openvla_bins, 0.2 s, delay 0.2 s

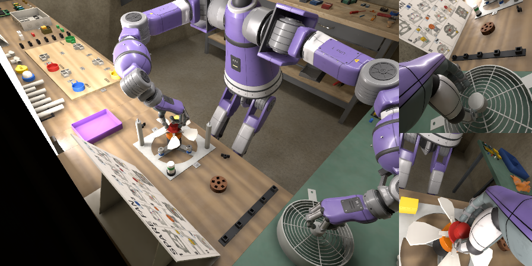R -95 -32 901, -3 72 69, 97 -15 20, 32, tips 15 23 124, 24 71 126, 6 70 125, -10 40 66. L 333 242 669, -4 72 69, 99 10 -4, 43, tips 15 -18 125, 23 -75 125, 6 -76 125, -10 -40 66. Base. Camera 727, 4 -72 -70

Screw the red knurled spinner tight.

128 128 128 131 72 75 52 129 134 126 128 126 127 128 125 127 128 128 128 128 128 128 128 128 128 112 128 128 128 128 128 128 128 128 128 128 128 128 128 128 128
